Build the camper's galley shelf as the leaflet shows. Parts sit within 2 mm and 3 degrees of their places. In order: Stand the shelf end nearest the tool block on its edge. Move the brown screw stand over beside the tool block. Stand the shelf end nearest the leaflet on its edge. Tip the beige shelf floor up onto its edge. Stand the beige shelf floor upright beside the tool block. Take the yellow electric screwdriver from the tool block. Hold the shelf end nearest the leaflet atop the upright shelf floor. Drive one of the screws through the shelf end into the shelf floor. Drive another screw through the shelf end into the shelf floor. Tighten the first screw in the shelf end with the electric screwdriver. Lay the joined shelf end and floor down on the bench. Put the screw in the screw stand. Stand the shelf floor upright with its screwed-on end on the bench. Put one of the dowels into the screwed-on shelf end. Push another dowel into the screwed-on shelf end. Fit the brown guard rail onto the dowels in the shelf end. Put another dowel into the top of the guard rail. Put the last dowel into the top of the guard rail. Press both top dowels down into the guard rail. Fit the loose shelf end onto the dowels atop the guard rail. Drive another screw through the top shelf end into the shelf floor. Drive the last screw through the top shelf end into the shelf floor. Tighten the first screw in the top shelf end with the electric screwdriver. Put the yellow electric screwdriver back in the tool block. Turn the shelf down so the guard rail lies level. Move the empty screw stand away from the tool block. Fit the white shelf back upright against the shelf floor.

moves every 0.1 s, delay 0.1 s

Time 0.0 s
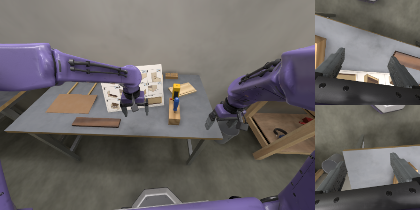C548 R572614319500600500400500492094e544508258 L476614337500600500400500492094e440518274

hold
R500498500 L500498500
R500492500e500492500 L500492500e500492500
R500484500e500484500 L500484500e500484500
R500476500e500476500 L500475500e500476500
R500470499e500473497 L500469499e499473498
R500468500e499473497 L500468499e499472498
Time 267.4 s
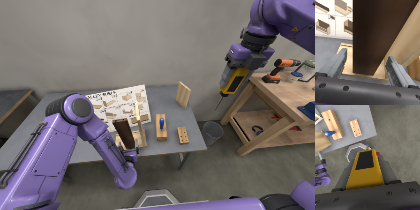C548 R568564331500600501600500496046e618539270 L460661320481542589598501520085e439566302

L522488473494498499500
L538489477487496499476
L545483485481494500500
L542473493479495501486
L532462501479496500500
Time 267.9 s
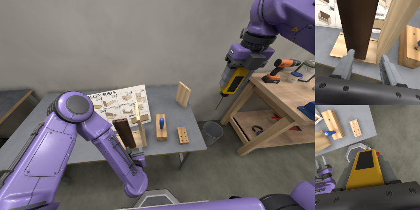C548 R568564331500600501600500496046e618539270 L472655310477556580597504525043e440564302

L522455504479497500484
L513450504479497499500
L506447501479498498484
L499446496479500497500
L493447491479501496491
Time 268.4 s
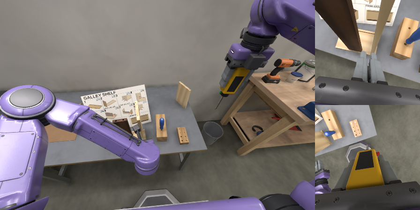C548 R568564331500600501600500496046e618539270 L480634311474578557596512527009e423556297

L485448491479502495500
L478448494479501495500
L473450500479501494500
L471453506479500493500
L470458514480499492500
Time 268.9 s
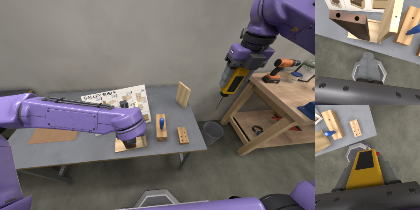C548 R568564331500600501600500496046e618539270 L473612309482594530597512521000e401550285

L470465523481499490500
L471480532482498489500
L473496537484498488500
L481504528489498492500
L490504516
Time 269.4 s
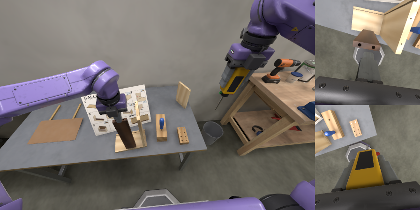C548 R568564331500600501600500496046e618539270 L461601320498600503598502521000e390552276

L497502504
L500500499500500500500
hold
hold
L500508500
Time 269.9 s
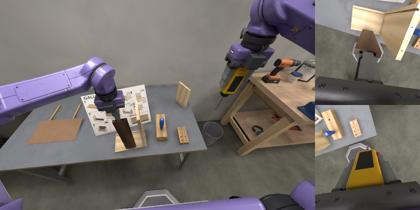C548 R568564331500600501600500496046e618539271 L459602323500600500598500521000e389554276

L501515499
L502518499
L501515499
L500513500
L499512500
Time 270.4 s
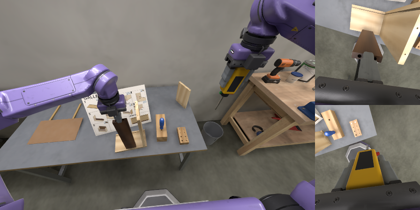C548 R568564331500600501600500496046e618539270 L460607322500600501598500521000e389556277

L499516501
L499520502
hold
hold
hold
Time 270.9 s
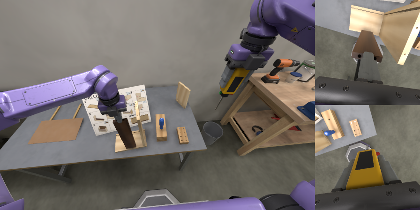C548 R568564331500600501600500496046e618539272 L459608324500600502598500521000e388557278

L498518501
L497517501
L493516500
L490516500
L494516500
L501517502
L507516503
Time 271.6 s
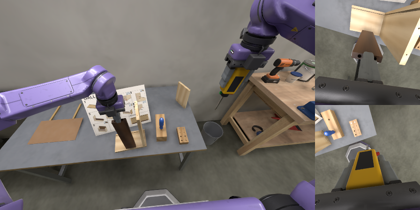C548 R568564331500600501600500496046e617539271 L458608323500600502598499521000e387557277

L509516504
L503516502
L496516501
L490516499499500499500
L488516499
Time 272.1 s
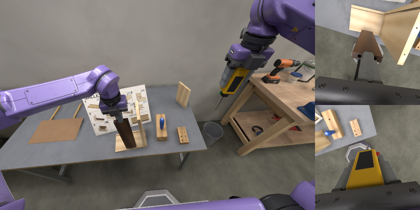C548 R568564331500600501600500496046e618539271 L460608323500600501598500521000e390556279

L493516500
L500516502
L507516503
L510516503
L504516502
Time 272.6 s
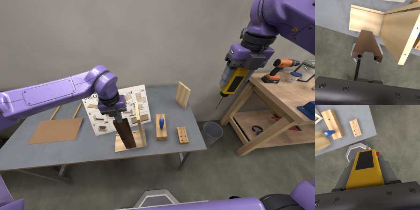C548 R568564331500600501600500496046e618539271 L460608324500600501598499522000e389557278

L496516501
L490516499
L487516499
L493516500
L501516502
